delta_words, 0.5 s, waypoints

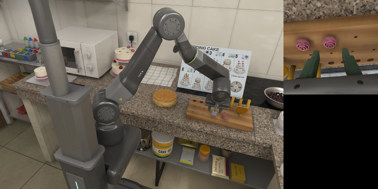R 386 667 881, 17 87 47, -94 0 35, 42. Base. Camera 743, 0 54 84, 100 1 0

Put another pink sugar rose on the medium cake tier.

R right 2 down 25 away 2 tipaway 0 close 19 B500500500
